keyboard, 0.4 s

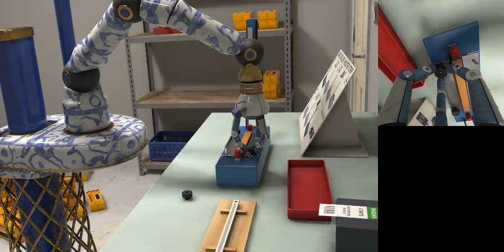R 144 404 1157, 0 100 0, -47 0 88, 25, tips 0 -20 147, 18 10 147, -17 10 147. Base. Camera 1367, -2 28 96, 100 7 0

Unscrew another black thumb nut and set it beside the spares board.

> r1 w1 e51 z6 thumb 0 -2 -1 index 3 2 -1 middle -3 1 -1
